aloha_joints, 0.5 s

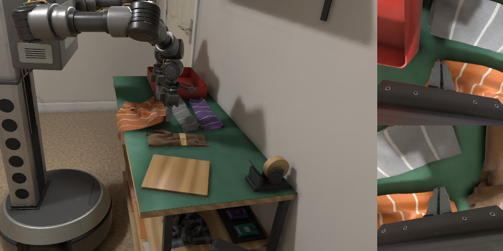R joints 100 20 -126 92 -58 10 -25, 541 -202 42, -4 0 -100, 12 -99 0, 3. L joints 100 -2 -125 87 -55 15 6, 511 32 44, -5 0 -100, 12 -99 0, 3. Torso joints 675. Base. Camera 419 -1403 608, 16 88 -44, 99 -13 8
[1.751, -0.030, -2.182, 1.520, -0.958, 0.257, 0.111, 0.02, 1.746, 0.354, -2.193, 1.614, -1.018, 0.179, -0.444, 0.02, 0.675, 0.000, 0.000, 0.000]

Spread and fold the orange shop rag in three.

[1.673, -0.050, -2.199, 1.359, -0.969, 0.221, -0.004, 0.00, 1.683, 0.297, -2.214, 1.448, -0.976, 0.174, -0.522, 0.00, 0.678, 0.000, 0.000, 0.000]
